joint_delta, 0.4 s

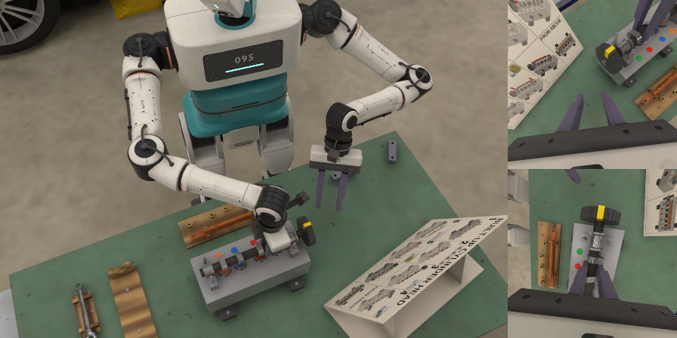R joints 87 10 -88 65 -91 94 -43, 531 -49 145, -7 -2 -100, 99 13 -7, 21. L joints 50 47 -56 128 -128 88 43, 454 144 136, 41 -19 -89, -40 -91 1, 42. Torso joints 392. Base. Camera 1039 -197 1342, -52 12 -84, 26 96 -2

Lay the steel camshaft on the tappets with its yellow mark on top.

R495500499500497495500479 L499501500503499500501500 B500500500
